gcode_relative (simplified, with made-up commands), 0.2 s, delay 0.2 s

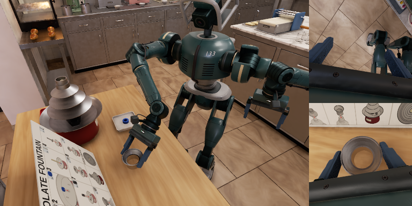R 668 0 78, 75 -11 -65, -14 -99 0, 79. L 279 359 150, 0 0 -100, 0 -100 0, 110. Base. Camera 1003 349 668, -66 -47 -58, -56 83 -2

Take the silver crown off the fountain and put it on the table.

T1 G91 G1 X0.1 Y0.1 Z-12.2 A-0.2 B0.0 C-0.2 S75.0
